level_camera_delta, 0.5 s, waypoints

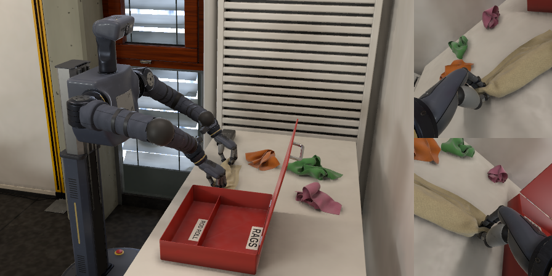R 42 926 1742, 4 100 6, 97 -2 -24, 0, tips 16 41 123, 20 56 126, 4 54 125, -13 48 122, -28 50 109. L 94 926 1972, -1 99 -10, -96 2 29, 0, tips 17 -41 123, 21 -56 126, 4 -53 125, -12 -49 122, -28 -51 109. Base. Camera 1747, 0 38 93, 100 0 0

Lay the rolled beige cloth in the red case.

R500488502500500500500t503527487i499480492m500491496r500499500l500500500 L500488497t502475488i498519492m501508496r500499500l500500500 B500500500
